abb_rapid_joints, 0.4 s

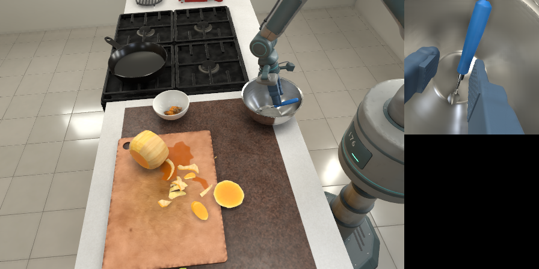R joints 35 45 111 -1 44 -14, 374 -240 1000, -29 19 -94, 34 94 8, 40. Torso joints 375. Camera 693 546 1792, -1 -63 -77, -100 8 -4
MoveAbsJ [34.5,44.8,111.5,-0.9,43.8,-14.4], vmax, fine, tool0;
g_MoveTo 40.4;
Set_torso [375.4];

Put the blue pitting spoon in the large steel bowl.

MoveAbsJ [34.5,35.9,110.7,-0.7,53.5,-14.5], vmax, fine, tool0;
